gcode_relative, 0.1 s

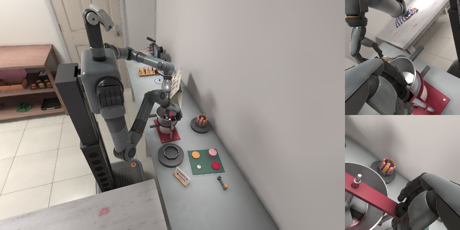R 423 -114 240, -1 -1 -100, 99 -13 0, 33, tips 17 22 123, 26 72 125, 6 72 124, -15 72 121. L 430 99 240, 0 2 -100, 33 94 2, 32, tips 16 -23 123, 26 -71 125, 6 -71 125, -15 -72 121. Base. Camera 86 -861 1023, 30 67 -68, 94 -34 8

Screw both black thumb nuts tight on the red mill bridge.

T1 G91 G1 X-0.5 Y0.1 Z-0.5 A-0.3 B0.0 C11.4 S33.5
T2 G91 G1 X-0.9 Y-0.1 Z0.2 A-0.1 B0.2 C11.5 S32.9
